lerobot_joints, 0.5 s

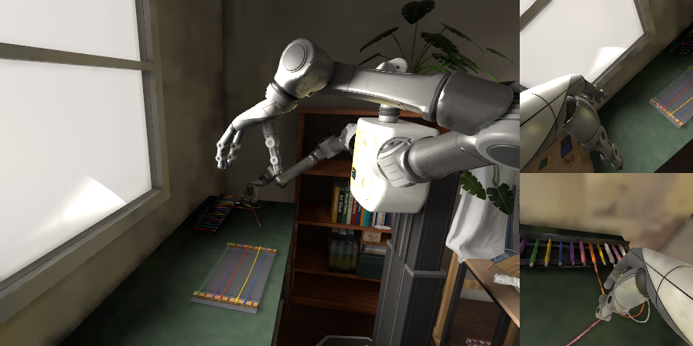R joints 1 74 -36 99 20 -37 100, 543 -584 69, 19 21 -96, 74 -67 0, 4, tips 17 36 123, 18 66 124, 7 47 80, -11 43 71. L joints 55 112 -26 130 109 -65 27, 482 380 548, 0 0 -100, -94 34 0, 104, tips 9 10 133, 25 -112 135, 6 -113 135, -11 -113 131. Torso joints 828. Base. Camera 451 1007 718, 2 -96 -29, -100 -3 2
{"right_j1.pos": 1.3, "right_j2.pos": 74.3, "right_j3.pos": -35.7, "right_j4.pos": 98.7, "right_j5.pos": 20.4, "right_j6.pos": -37.4, "right_j7.pos": 100.1, "right_grip.pos": 4, "right_thumb_x.pos": 17.3, "right_thumb_y.pos": 36.3, "right_thumb_z.pos": 122.5, "right_index_x.pos": 18.4, "right_index_y.pos": 65.7, "right_index_z.pos": 123.8, "right_middle_x.pos": 6.9, "right_middle_y.pos": 46.7, "right_middle_z.pos": 80.1, "right_ring_x.pos": -10.6, "right_ring_y.pos": 43.5, "right_ring_z.pos": 70.9, "left_j1.pos": 55.4, "left_j2.pos": 111.7, "left_j3.pos": -26.3, "left_j4.pos": 130.2, "left_j5.pos": 108.6, "left_j6.pos": -64.9, "left_j7.pos": 26.9, "left_grip.pos": 100, "left_thumb_x.pos": 8.8, "left_thumb_y.pos": 10.0, "left_thumb_z.pos": 133.1, "left_index_x.pos": 24.9, "left_index_y.pos": -112.4, "left_index_z.pos": 134.9, "left_middle_x.pos": 6.5, "left_middle_y.pos": -112.6, "left_middle_z.pos": 135.3, "left_ring_x.pos": -11.3, "left_ring_y.pos": -113.3, "left_ring_z.pos": 131.3, "t1.pos": 828.1, "forward.pos": 0.0, "left.pos": 0.0, "turn_left.pos": 0.0}

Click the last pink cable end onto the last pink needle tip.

{"right_j1.pos": 9.1, "right_j2.pos": 83.8, "right_j3.pos": -55.1, "right_j4.pos": 101.1, "right_j5.pos": 29.3, "right_j6.pos": -8.5, "right_j7.pos": 76.3, "right_grip.pos": 3, "right_thumb_x.pos": 17.3, "right_thumb_y.pos": 36.2, "right_thumb_z.pos": 122.5, "right_index_x.pos": 18.3, "right_index_y.pos": 65.3, "right_index_z.pos": 123.6, "right_middle_x.pos": 6.7, "right_middle_y.pos": 46.7, "right_middle_z.pos": 79.8, "right_ring_x.pos": -10.6, "right_ring_y.pos": 43.6, "right_ring_z.pos": 70.3, "left_j1.pos": 55.3, "left_j2.pos": 111.6, "left_j3.pos": -26.3, "left_j4.pos": 130.3, "left_j5.pos": 108.5, "left_j6.pos": -64.8, "left_j7.pos": 26.9, "left_grip.pos": 100, "left_thumb_x.pos": 8.8, "left_thumb_y.pos": 10.0, "left_thumb_z.pos": 133.1, "left_index_x.pos": 24.9, "left_index_y.pos": -112.4, "left_index_z.pos": 134.9, "left_middle_x.pos": 6.5, "left_middle_y.pos": -112.6, "left_middle_z.pos": 135.3, "left_ring_x.pos": -11.3, "left_ring_y.pos": -113.3, "left_ring_z.pos": 131.3, "t1.pos": 828.7, "forward.pos": -0.1, "left.pos": 0.0, "turn_left.pos": 0.0}
